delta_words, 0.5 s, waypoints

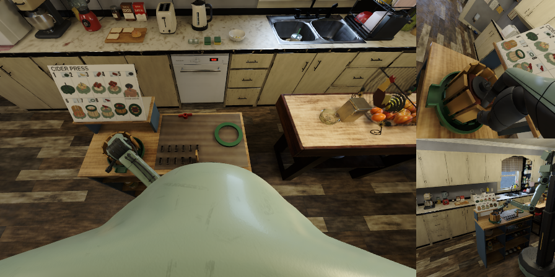R -443 766 365, 5 98 18, -80 -7 60, 3, tips 19 41 149, 22 71 150, 8 54 76, -14 52 67. Base. Camera 1743, 0 87 50, 100 0 0

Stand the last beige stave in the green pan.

R right 96 up 25 tipaway 2 ccw 9 tipright 2 open 7t500494500i499506500m500498509r500496511 B500500500
